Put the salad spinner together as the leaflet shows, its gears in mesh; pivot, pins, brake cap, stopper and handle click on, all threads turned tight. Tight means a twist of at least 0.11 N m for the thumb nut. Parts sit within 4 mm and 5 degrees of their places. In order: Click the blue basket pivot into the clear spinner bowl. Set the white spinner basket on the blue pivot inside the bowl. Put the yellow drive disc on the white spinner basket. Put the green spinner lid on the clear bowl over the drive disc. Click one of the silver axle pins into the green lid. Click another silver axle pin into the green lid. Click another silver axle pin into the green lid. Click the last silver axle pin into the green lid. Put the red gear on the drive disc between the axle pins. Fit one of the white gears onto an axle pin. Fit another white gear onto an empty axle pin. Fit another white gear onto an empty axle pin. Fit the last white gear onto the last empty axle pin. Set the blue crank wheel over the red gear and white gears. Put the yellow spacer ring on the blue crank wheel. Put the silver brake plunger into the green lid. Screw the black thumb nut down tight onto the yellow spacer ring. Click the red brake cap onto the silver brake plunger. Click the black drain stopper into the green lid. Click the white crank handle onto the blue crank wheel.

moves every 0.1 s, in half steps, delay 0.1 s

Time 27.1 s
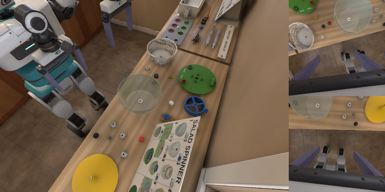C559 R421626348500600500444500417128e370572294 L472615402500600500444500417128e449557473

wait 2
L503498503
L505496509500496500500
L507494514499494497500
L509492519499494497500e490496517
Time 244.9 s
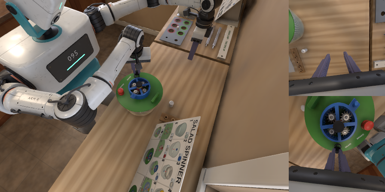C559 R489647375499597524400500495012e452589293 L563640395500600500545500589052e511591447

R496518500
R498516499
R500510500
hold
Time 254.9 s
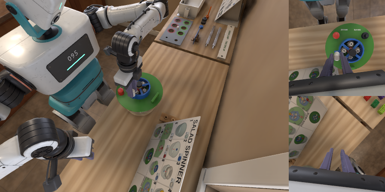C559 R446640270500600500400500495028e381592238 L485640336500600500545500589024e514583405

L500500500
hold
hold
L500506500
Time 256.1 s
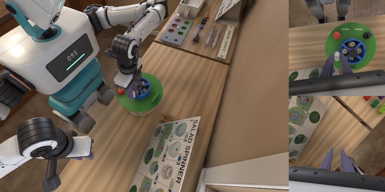C559 R445640270500600500400500495028e381592238 L485642336501600499545501589024e514584405

L501528503
L501516503e500498504
L501504503e499496502
L501496503e498494499
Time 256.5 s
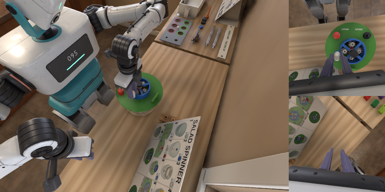C559 R445640270500600500400500495028e381592238 L485642336500600499545501589024e514584405

L501490503e498494499
hold
L500494500
L500496500
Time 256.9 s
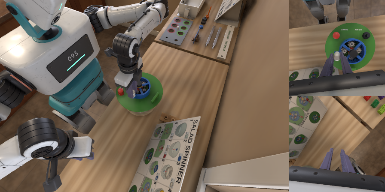C559 R446640270500600500400500495028e381592238 L485641336500600499545501589024e514583406

hold
hold
L500504500
L500508500501500498516
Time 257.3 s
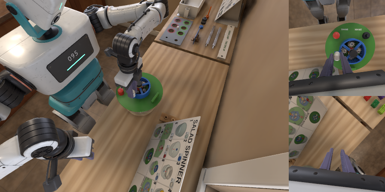C559 R446640270500600500400500495028e381592238 L485641336500600499545501589024e514583406

L500506500
hold
hold
L499498502
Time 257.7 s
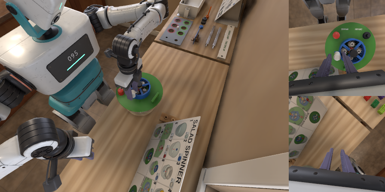C559 R446640270500600500400500495028e381592238 L485642336500600499545500589040e514583405

L499482502
L501466503
L507462510
L515466520500500500530
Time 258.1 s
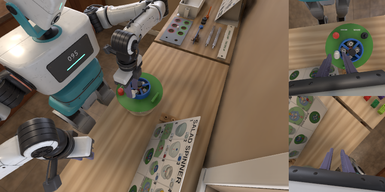C559 R445640270500600500400500495028e381592238 L485636337501600499545500589040e513581406

L529474542
L542478563e505498571
L550480578e503502585
L554484584e501512590
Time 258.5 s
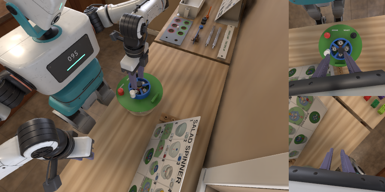C559 R446640270500600500400500495028e381592238 L492631348501600499545500589064e514580416

L558488586e491504593
L558490586e482496593
L556488585e479504585
L556490585e479514576
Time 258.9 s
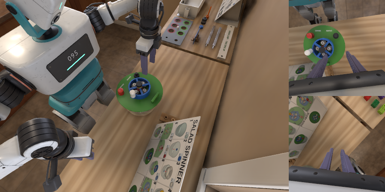C559 R446640270500600500400500495028e381592238 L505628367500600499545501589070e512581437

L555494582e477518569
L552498579
L543504566
L534510551
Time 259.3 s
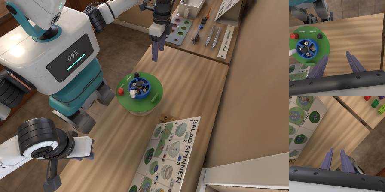C559 R446640270500600500400500495028e381592238 L518627386500600499545501589070e506587456

L523514532
L512516517
L506510507
hold
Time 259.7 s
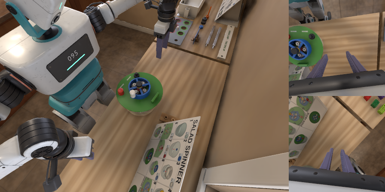C559 R446640270500600500400500495028e381592238 L521630391500600499545500589070e505589460

L500500500
hold
hold
hold
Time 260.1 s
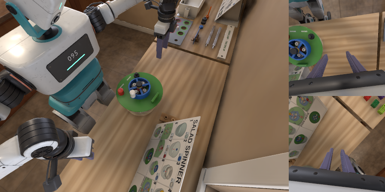C559 R446640270500600500400500495028e381592238 L521630391501600500545500589070e504589460

hold
hold
hold
hold
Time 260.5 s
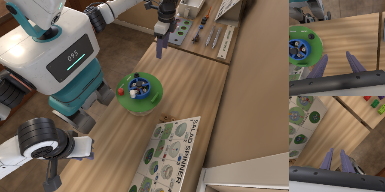C559 R446640270500600500400500495028e381592238 L521630391501600500545500589070e504589460

hold
hold
hold
hold
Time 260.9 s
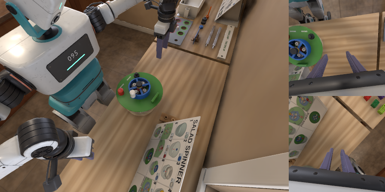C559 R446640270500600500400500495028e381592238 L521630391501600500545500589070e504589460

hold
hold
hold
hold
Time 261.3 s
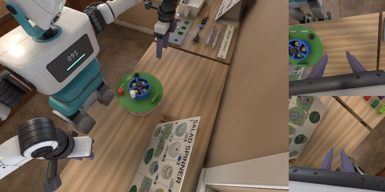C559 R446640270500600500400500495028e381592238 L521630391501600500545500589070e504589460

done
